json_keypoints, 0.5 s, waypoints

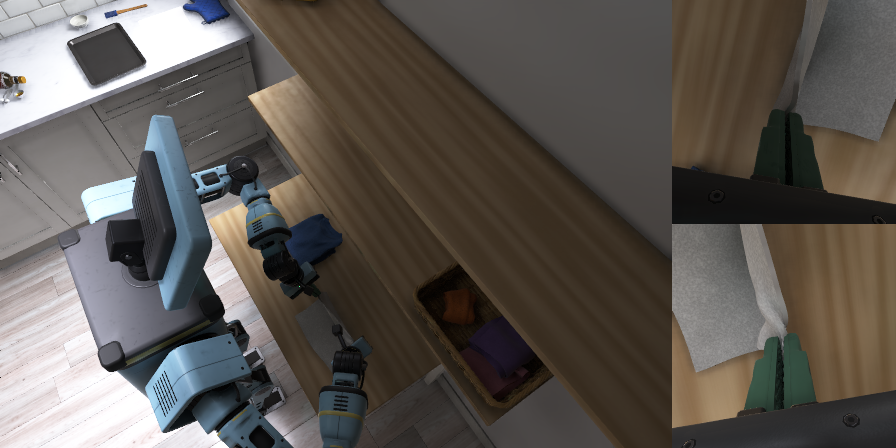R 368 -298 928, 33 30 -89, 93 3 36, 3. L 360 -79 920, 36 -29 -89, -93 -4 -37, 2. Base. Camera 158 -553 2236, 26 43 -87, 85 -53 -1
{"right": {"points": [327.6, -334.2, 1035.2, 357.0, -298.4, 923.9, 378.4, -297.6, 932.2]}, "left": {"points": [316.4, -45.2, 1026.2, 349.8, -79.8, 915.7, 370.2, -79.0, 923.8]}, "base": [0.0, 0.0, 0.000]}

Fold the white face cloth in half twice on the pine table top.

{"right": {"points": [366.2, -334.4, 1017.2, 396.1, -298.8, 906.1, 416.0, -298.0, 913.7]}, "left": {"points": [355.1, -44.1, 1013.7, 389.2, -78.5, 903.4, 408.0, -77.8, 910.9]}, "base": [-0.4, -0.2, 0.000]}
